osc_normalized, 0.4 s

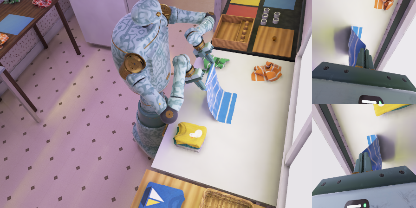R 405 -115 1097, 58 -1 -81, -81 1 -58, 3. L 402 103 1095, 58 -1 -82, 82 0 58, 2. Base. Camera 642 -1105 2279, -30 54 -79, 93 35 -11

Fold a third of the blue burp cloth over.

[-0.206, -0.004, -0.295, 0.004, 0.209, -0.003, 0.90, -0.214, 0.004, -0.290, 0.006, 0.194, 0.001, 0.93, 0.000, 0.000, 0.000]
